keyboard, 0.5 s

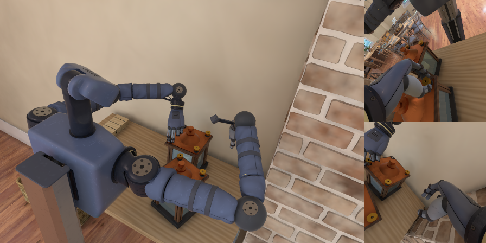R 260 790 921, 1 100 6, 18 -6 98, 37, tips 15 21 125, 23 72 125, 6 73 125, -10 40 66, -21 39 59. L 15 922 1076, 0 100 -6, 6 6 100, 18, tips 16 -30 124, 24 -62 126, 6 -64 125, -10 -43 56, -22 -42 51. Base. Camera 1994, 4 61 79, 100 -7 0

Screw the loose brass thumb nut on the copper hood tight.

L> r1 w1 e12 x15 thumb 1 -6 -2 index -1 3 -2 middle 0 3 -2
